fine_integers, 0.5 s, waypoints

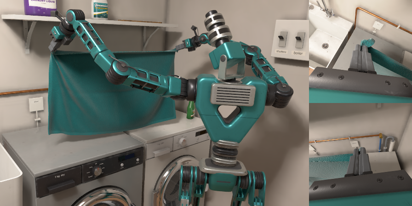R 590 243 513, 57 75 -34, 80 -60 0, 3. L 44 815 517, 35 66 -67, 88 -47 0, 4. Camera -1232 241 627, 96 7 -26, 9 -100 4
59042,24305,51341,-19847,-9835,-13964,329,4429,81515,51744,-21760,-13124,-9695,363

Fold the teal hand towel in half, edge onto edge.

59219,24076,51242,-19903,-9822,-14006,242,4341,81526,51745,-21669,-13181,-9664,208
